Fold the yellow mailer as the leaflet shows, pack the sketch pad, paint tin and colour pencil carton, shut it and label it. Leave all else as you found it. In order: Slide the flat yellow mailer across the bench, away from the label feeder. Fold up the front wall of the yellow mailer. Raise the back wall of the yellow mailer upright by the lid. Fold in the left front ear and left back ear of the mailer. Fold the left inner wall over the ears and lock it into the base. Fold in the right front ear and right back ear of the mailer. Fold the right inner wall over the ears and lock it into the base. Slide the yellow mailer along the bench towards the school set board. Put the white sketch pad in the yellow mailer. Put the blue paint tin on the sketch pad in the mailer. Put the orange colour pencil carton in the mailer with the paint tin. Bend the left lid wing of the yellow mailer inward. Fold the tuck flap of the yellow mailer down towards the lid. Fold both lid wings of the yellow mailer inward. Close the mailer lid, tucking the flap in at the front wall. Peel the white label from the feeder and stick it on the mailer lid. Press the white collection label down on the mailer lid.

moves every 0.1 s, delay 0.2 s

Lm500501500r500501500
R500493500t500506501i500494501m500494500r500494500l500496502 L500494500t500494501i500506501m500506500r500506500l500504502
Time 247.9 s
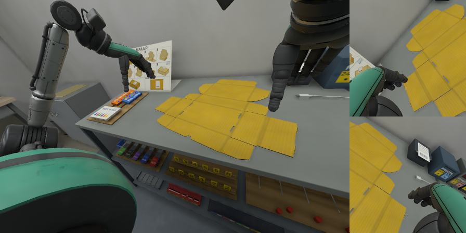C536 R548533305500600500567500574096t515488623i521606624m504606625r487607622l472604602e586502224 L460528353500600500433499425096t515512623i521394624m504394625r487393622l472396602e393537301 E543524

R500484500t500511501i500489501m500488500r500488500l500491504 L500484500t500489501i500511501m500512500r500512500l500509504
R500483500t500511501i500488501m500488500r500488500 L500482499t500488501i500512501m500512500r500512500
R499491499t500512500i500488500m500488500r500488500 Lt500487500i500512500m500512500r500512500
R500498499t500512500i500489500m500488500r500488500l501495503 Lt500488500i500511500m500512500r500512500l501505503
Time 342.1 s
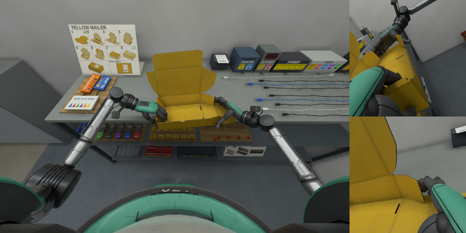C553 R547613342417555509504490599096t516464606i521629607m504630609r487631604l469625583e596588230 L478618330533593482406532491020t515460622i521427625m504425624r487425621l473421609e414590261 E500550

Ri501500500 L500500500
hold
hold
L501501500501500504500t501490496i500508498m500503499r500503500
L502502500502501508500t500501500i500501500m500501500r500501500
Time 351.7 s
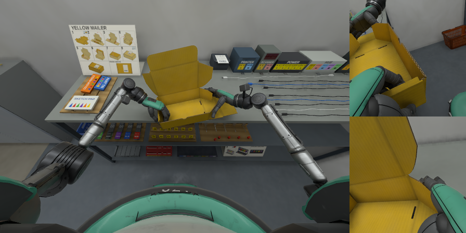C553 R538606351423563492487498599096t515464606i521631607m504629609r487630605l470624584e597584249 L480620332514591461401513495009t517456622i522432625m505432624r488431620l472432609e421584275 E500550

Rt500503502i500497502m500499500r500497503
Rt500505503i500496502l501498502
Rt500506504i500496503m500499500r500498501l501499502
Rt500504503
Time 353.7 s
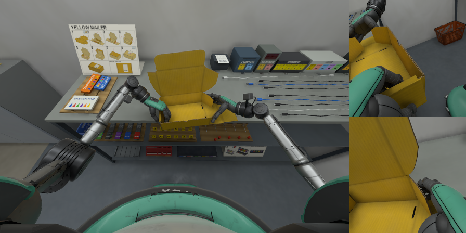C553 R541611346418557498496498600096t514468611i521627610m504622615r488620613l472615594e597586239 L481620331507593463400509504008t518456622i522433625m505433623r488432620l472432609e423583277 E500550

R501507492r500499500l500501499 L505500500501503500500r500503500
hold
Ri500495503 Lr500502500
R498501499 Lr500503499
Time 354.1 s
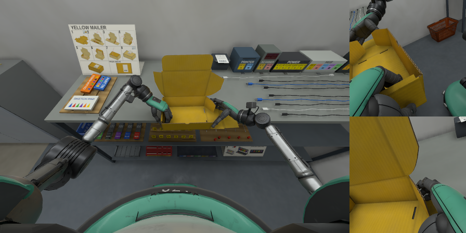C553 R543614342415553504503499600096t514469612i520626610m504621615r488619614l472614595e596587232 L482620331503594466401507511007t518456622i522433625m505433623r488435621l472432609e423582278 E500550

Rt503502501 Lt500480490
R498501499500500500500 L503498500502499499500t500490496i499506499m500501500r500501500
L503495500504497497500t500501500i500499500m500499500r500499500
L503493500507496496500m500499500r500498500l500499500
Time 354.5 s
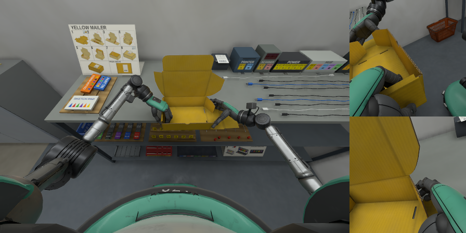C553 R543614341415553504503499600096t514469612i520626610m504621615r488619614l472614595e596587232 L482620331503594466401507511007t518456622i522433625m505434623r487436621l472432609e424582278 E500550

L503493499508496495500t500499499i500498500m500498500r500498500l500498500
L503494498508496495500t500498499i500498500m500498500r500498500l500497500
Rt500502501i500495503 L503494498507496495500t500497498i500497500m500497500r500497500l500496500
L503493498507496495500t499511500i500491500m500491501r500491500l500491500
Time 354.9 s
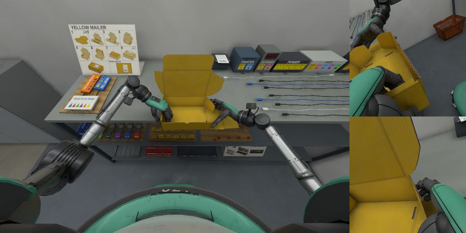C554 R543614341415553504503498600096t515469612i520626611m504621616r488619614l472614595e596587232 L483618331508596473401510507016t518463624i522431625m505432624r487433621l472431609e421584275 E500550

Ri501495503 L504493498508496495500t498517499i500490500m500489501r501489500
L503492498508496495500t497518499m500491501r501490500
L502492497508497495500t497513499i499498500
L502491497508497495500i499502500m499498500r500501500
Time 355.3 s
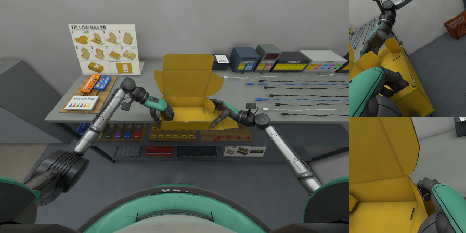C554 R542614341415553504503499600096t515470612i520624611m504621616r488619614l472614595e596587232 L485615331516597484401517503039t517477624i522422625m505423625r487424621l472422610e418587269 E500550

L502490498508497495500t500500501i500504500m499505500r499504500
L502490498506497496500t501498501m500505500
L501492499504498497500r500502500
L501495499t501489500i500503500m500499500r500503500l500503500
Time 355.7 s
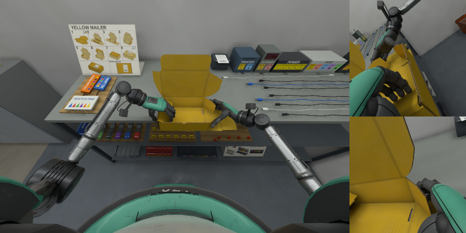C553 R542614341415553504503499600096t515471612i521622613m504621616r488619614l472614595e596587232 L486612330523597496403523501055t514490623i521421625m504419625r488421621l472421609e416589264 E500550

Lt501479498i499507499m500501499
Lt501473495i499511498m500503499
Lt501479496
Lt500485497i500509499m500504500r500504500l500504500
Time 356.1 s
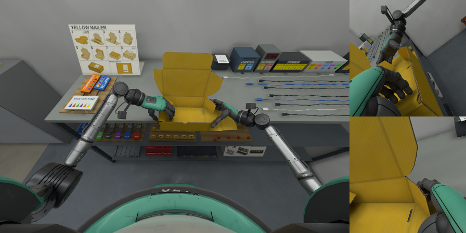C553 R542614341415553504503499600096t515471612i520623612m504621616r488619614l472614595e596587232 L486609330526597500403526500047t516485624i521425625m504422625r487425622l472423609e415590262 E500550

Lt499491499i500507499m500502500
R499500500500499500500i501499501 Lt499495500i500504500m500500501
R500498503499495499500t500500501i500499500l500501500 L500501500t499497500i500502500
R502496506499492498500t500499499i500501499m500501499r500501499 L500502500t499498500i500501500r500501500
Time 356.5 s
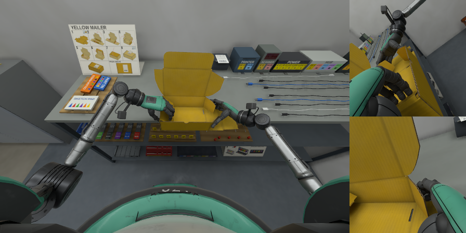C553 R543614341415553504504499600096t515471612i520623612m504621616r488619614l472614595e596587232 L486609330526597500403526500039t516481624i521427625m504426624r487428622l472427609e415590262 E500550

R504494507499491498500t500499498i500501499m500502498r500502499l500501499 Lt499498500m500499500
R504495506500491498500t500498497i501502499m500503498r500503498l500503498 L499502501t499499500i501500500
R502495506500490499500t500497497i501502498m500503497r500503498l500503497 L499502500m500499500
R500495506500490499500i501502497m500504497r500504497l500503497
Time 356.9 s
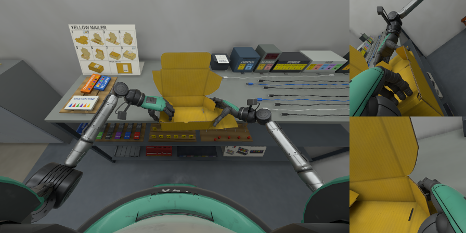C554 R543613343416554496495500600096t515469611i519625611m504621615r488619614l472615594e597586237 L486610330526597500403526500042t516483625i521427625m504425625r487429622l472428609e415590261 E500550

R499495505500490499500t500498498 Lt499499500
R499496504500491500500i501501499
Lt500499500i499500500m500499500
R499499501500498500500 L500500500
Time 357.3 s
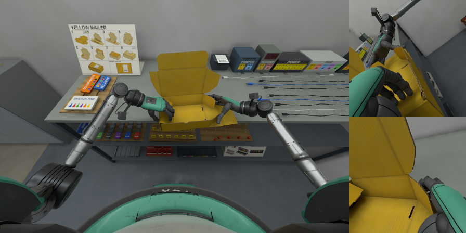C553 R544611345418556485481500598096t514466608i520628607m504626611r488624611l472617592e597585245 L486611330526597500403526500043t515483625i522426625m504424625r487429622l472428609e415590261 E500550

hold
Rt500501501i501498502
L500500500
Ri501497502
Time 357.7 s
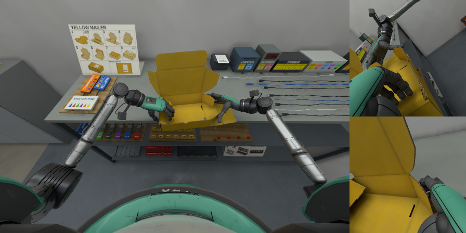C553 R544611345419556481477500597096t514466607i520630606m504626611r488624610l472618591e596585248 L486611330526597500403526500044t516484625i521426625m504423625r487429622l472428609e415590261 E500550

Rt501498499i502499501m500501500r500499501
Rt501502503i501500500m500496504r500498502
Ri501501500
Rt500504504
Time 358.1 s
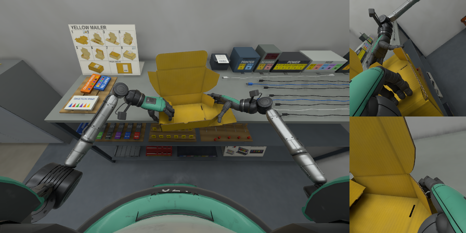C553 R544611345419556481477500597096t514466608i520629607m504627611r488624610l472618591e596585247 L486611330526597500403526500044t516484625i521426625m504423625r487429622l472428609e415590261 E500550

Rt500503503m500499500r500499500l500499500
Rt500504502i501497502m500499500
hold
Rt500503501i500496502m501498501r500499501
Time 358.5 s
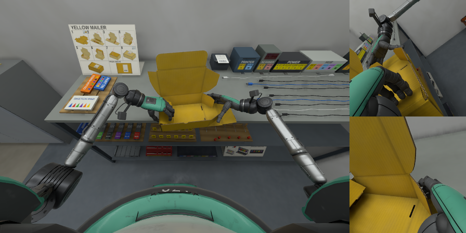C553 R544611345419556481477500597096t515469612i520630607m503624614r488622612l472617592e596585247 L486611330526597500403526500044t516484625i521426625m504423625r487429622l472428609e415590261 E500550

Ri500497502m501497501l499502498
hold
Rt500501501m500499501
hold
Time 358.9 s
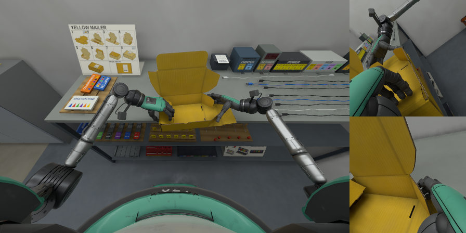C553 R544611345419556481477500597096t515472613i520628608m504622614r488621613l472615594e596585247 L486611330526597500403526500044t516484625i521426625m504423625r487429622l472428609e415590261 E500550

hold
Rt500501501i501498502
hold
Ri501497502m501499501r500499501l499502498
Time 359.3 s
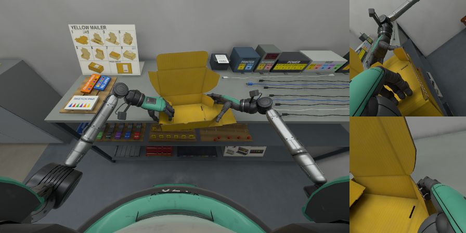C553 R544611345419556481477500597096t515473614i520628608m503622615r488621613l472615595e596585247 L486611330526597500403526500044t516484625i521426625m504423625r487429622l472428609e415590261 E500550

Rt500502501i501496502m501498501r500498501l500501499
Rm500497501r500498501
Rt500502501i501497502m500498501r500498501l500501499
Rl499501499
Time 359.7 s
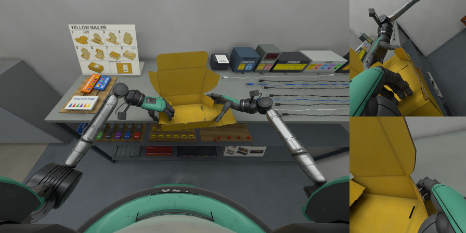C553 R544611345419556481477500597096t515474615i520626609m504621616r488620614l472614595e596585247 L486611330526597500403526500044t516484625i521426625m504423625r487429622l472428609e415590261 E500550

Rt500502501i501497502
Ri501497503m500498501r500499501l499501499
R504499501500500500500t500502501
R516495507500503501500i501497503l499501499 L500500500498500500500
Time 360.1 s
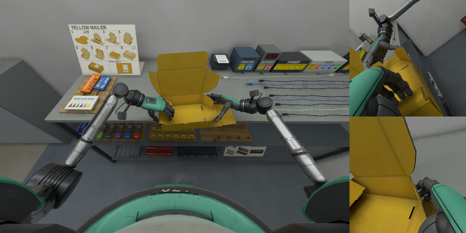C553 R544611345419556481477500597096t515476616i520625610m504620616r488618614l472613596e596585247 L486611330526597500403526500044t516484625i521426625m504423625r487429622l472428609e415590261 E500550

R526491513500505503500t500502501i501496502m500498501r500499501l499501499 L500499501497500499500
R529489516499505505500t500503501i500497502m500498502r500498501 L500499501496500499500
R524487518499505508500t500504502i500497502m500498502l499501499 L500500500496500500500t500499500
R517483520498505512500t500504502i500497502m500498502r500498501 L500500500496500500500
